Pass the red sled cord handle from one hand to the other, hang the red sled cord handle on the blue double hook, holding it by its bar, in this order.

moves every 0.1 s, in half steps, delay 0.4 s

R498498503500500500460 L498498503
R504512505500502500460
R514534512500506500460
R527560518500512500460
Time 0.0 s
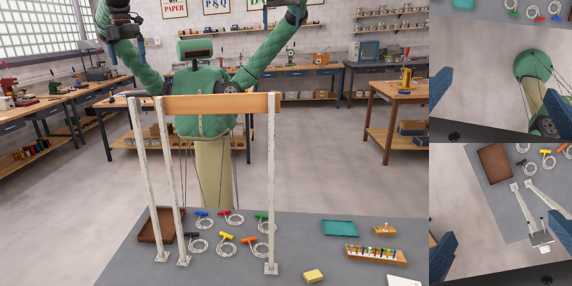C522 R422517503500600500595500469110e370485617 L567499543500600500405500531110e612484655

R536580522500514500470e503508488
R542594524500516500500e508508488
R546596524498518499500e510510485
R546598524498518499500e512514479
R545598523500518500500e517514475
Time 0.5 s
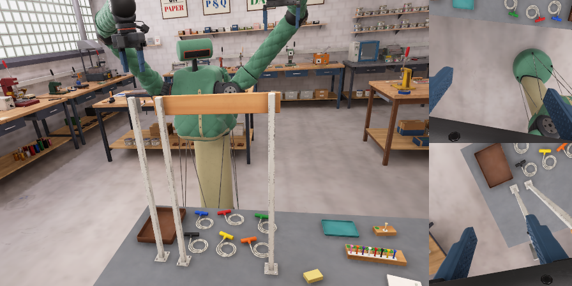C522 R426527505500600500593500463049e368486618 L567499543500600500405500531110e612484655

R543596522500516500500e521516473
R545598523501516498500e525516471
R545600526501518498500e527518470
R545598526498518499500e531518468
R546598524498518499500e535520466
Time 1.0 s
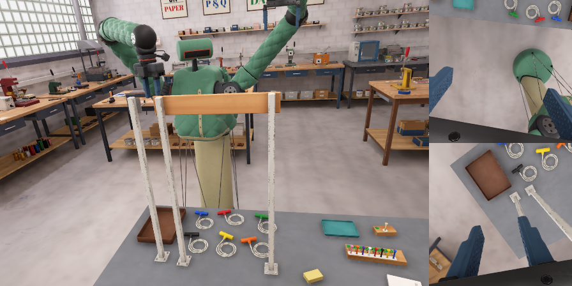C522 R437551509499600500587500450042e369486617 L567499543500600500405500531110e612484655

R545598523500518500500e540522462
R545596523500516500500e543524461
R546600524500516500500e549528460
R545600523498518499500e551528460
R545600523498518499500e555530458
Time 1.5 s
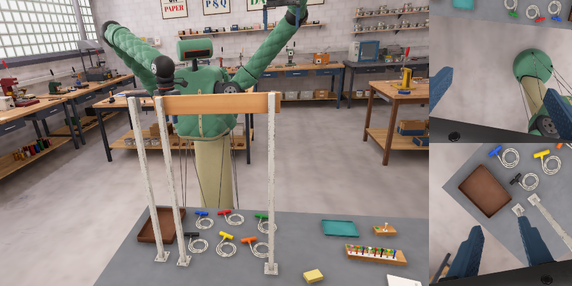C522 R451581515500600500577500436042e375488613 L567499543500600500405500531110e612484655

R545598523500518500500e558532457
R544596525500516500500e560538458 L497496505
R544598525498516499500e542552449
R545600523498518499500e528568441
R545598523500518500500e512584433
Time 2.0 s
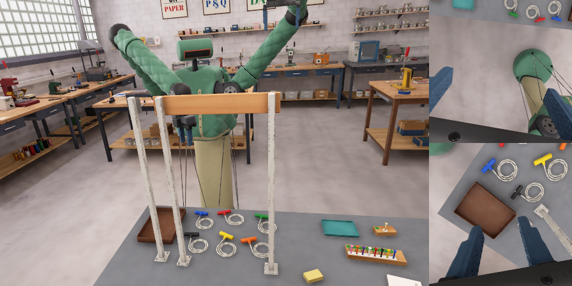C522 R462606520500600500566500425042e387492605 L567499543500600500405500531110e612484655

R545598523500518500500e507594432
R545598523498516499500e510596435
R546600524498516499500e508606435
R545596523498518499500e499618437
R545596523500518500500e508618442
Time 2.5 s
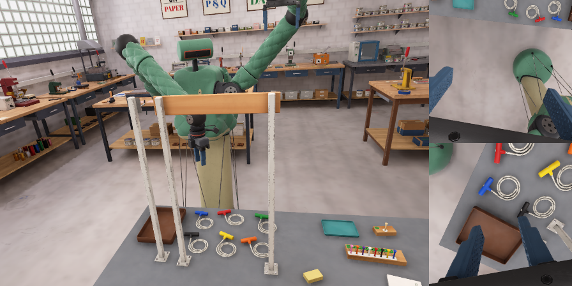C522 R476635526499600500552501415042e395504594 L567499543500600500405500531110e611484655

R545598523500516500500e510624446
R546596521498516499500e512630450
R541592521498516499500e514624458
R535578519498514499500e510616468
R529562517500512500500e502608475
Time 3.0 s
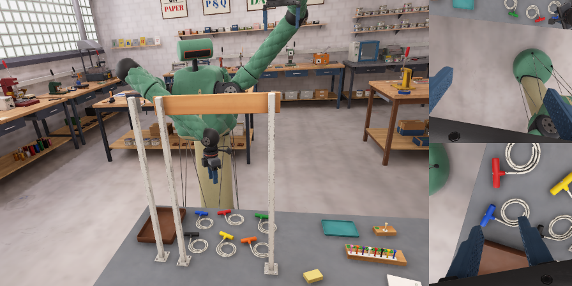C522 R487660531500600500539500408042e396530579 L567499543500600500405500531110e611484655

R522548515500508500500e507586483
R513526509498506499500e511550491
R504510505
hold
hold
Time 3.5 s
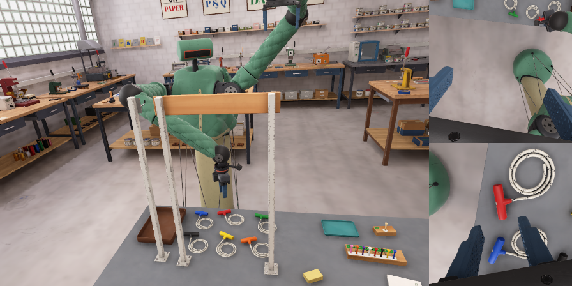C522 R498684536500600501526501403042e397558570 L567499542500600500405500531110e611483655

hold
hold
hold
R498494503
hold
hold
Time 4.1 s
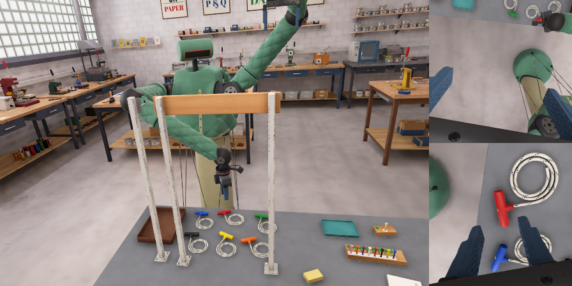C522 R499686536500600500524500403042e397563569 L567499543500600500405500531110e611484655

hold
hold
R490518500
R479540498500504500500
R472554498500506500500e490556493
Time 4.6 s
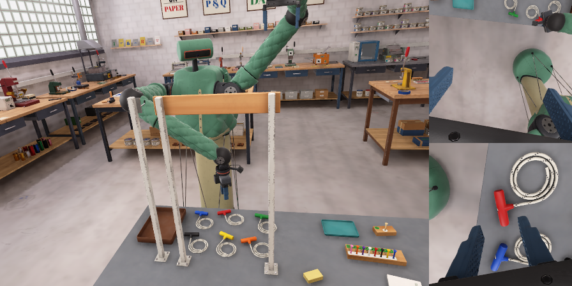C522 R499686536500600500524500403042e397562569 L567499543500600500405500531110e611484655

R471560497500506500500e476582493
R475562498e480586494
R484556499500502500500e498564496
R493546500
R498538503
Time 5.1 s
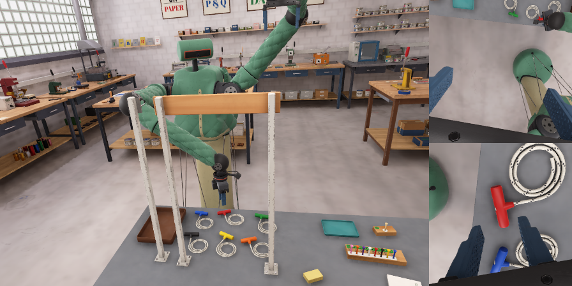C522 R495695535500600500522500402042e395568568 L567499543500600500405500531110e611484655

R501522503e507536497
R498518503e497540501
Re497534501
hold
hold
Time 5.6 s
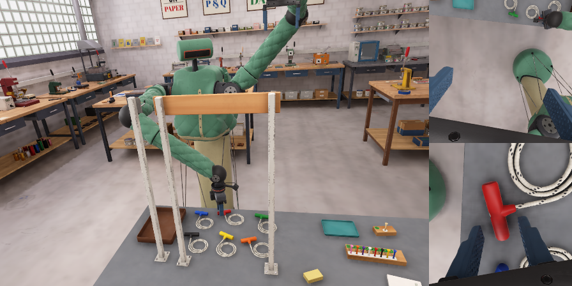C522 R492708535500600500520501402042e393581567 L567499543500600500405500531110e612484655

R501498503
hold
hold
hold
R501496503
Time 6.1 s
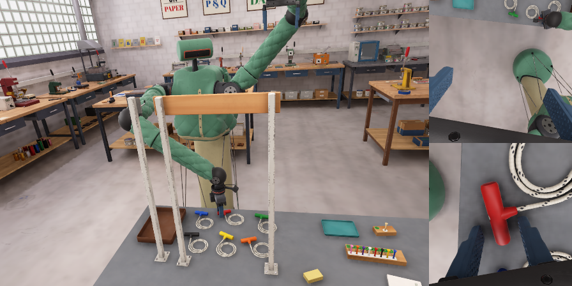C522 R492711535500600500520500402042e391585567 L567499543500600500405500531110e611483655

hold
hold
hold
R499498502500500500460
R499498502500500500460
R498498503500500500460
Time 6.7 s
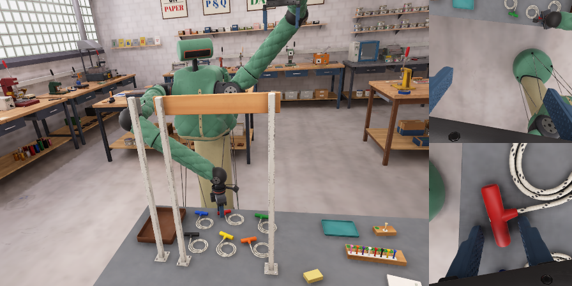C522 R492711535500600500520500402042e392586567 L567499543500600500405500531110e611483655

R498496503500500500460
hold
hold
hold
hold
R501472503 L492504504495502504485e516518480
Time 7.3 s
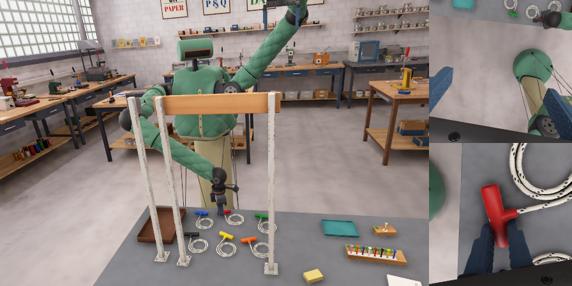C522 R492711535500600501520501402017e392586567 L567499543500600500405500531110e611483655

R501444503 L485512504491506506500e536538476
R501416503501504498500 L479520505486508510500e552556470
R502400504507506497500 L473524504482508512500e554558474
R504390505512510496500 L469528503480510515500e550556483
R506388509517516492500 L464530503479512517500e547554488
R508384510521520490500 L463532504479512517500
R512384511524522490500 L464530503477512516500
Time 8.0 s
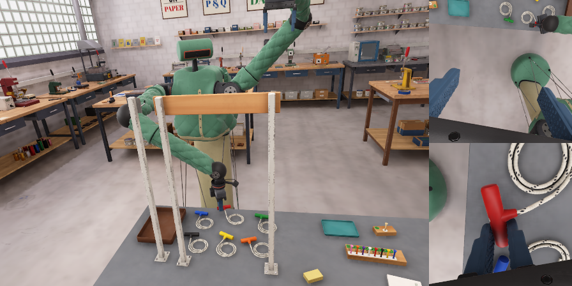C522 R492704535500600500520500402017e389579568 L565501543497600496406499534095e618490654

R512384511527524489500 L464532503477512516500
R513388509527524489500 L467530502479512517500
R513386509526524491500e491488503 L468530505479512517500
R515386510526524491500e492484504 L468530505479512517500
R513386509527524489500e493490503 L467528506479512517500
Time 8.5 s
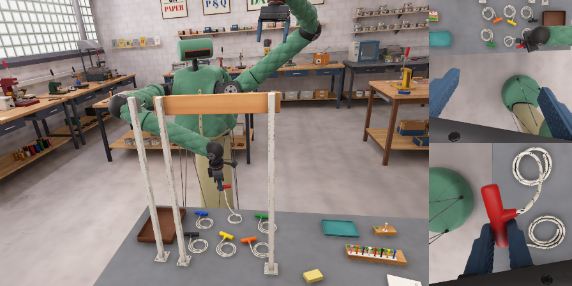C522 R495675536507599514507513401017e381569570 L557510542482596479410493544095e631505654

R512380508527524489500 L465530505479512517500
R512384511525522488500 L465528505477512516500
R513384509525524488500 L465528505477512516500
R514384507526524491500 L465528505479512517500e527596463
R514382507526524491500 L465528505479512517500e524594465
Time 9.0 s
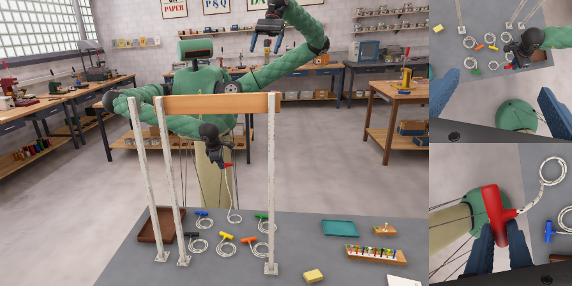C522 R499642538523591535486538409017e374563572 L548520542463585462418489556095e643525651

R515386510527522489500 L467528506477512516500e516570487
R513380509527524489500 L464528507477512516500e513548509
R512384508524524490500 L466526508480512515500e512538515
R512380508525524488500 L467526509480512515500
R513382506525524488500e503486502 L468526508477512516500
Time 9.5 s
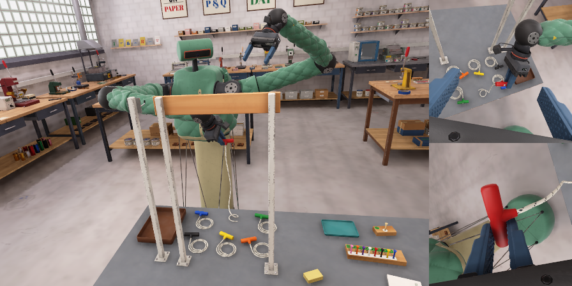C522 R503612540539579547472559424017e369558574 L539529542447569451426490567095e651549644

R514386505525522488500e505482503 L469526506477510516500
R517382504525524488500 L471524507480510515500
R514390505524522490500 L474520506484510513500
R509404504520520492500 L477518506486508510500
R507420504517516492500 L481514507487506508500
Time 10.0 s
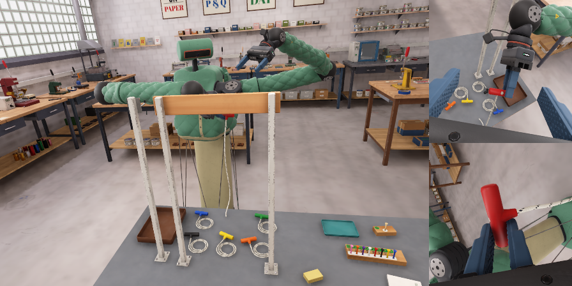C522 R506581541557562553465577447017e365553577 L530537543432550446435494576095e654559650

R504440505513512495500 L486508507491504506500
R504458505509508497500 L489504505494504506500
R502476504504504498500 L493500503
hold
hold
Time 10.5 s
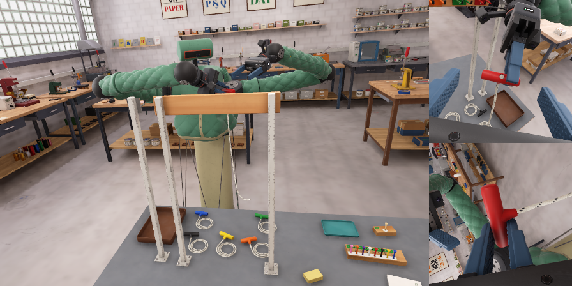C522 R510554541572546552464589471017e363547579 L524543544423533445442499581095e655563655

hold
hold
hold
L498496506
R497496505 L497494508
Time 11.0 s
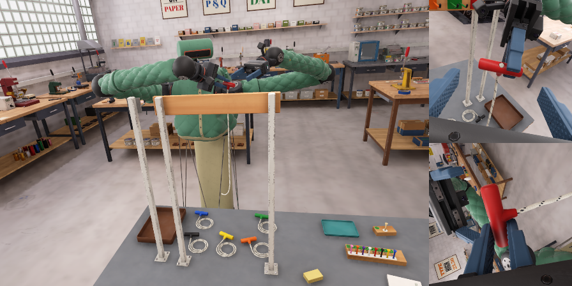C522 R511549541574543551464590476017e363546580 L523544544421530446443500582095e655564655

L496494507
hold
hold
hold
hold
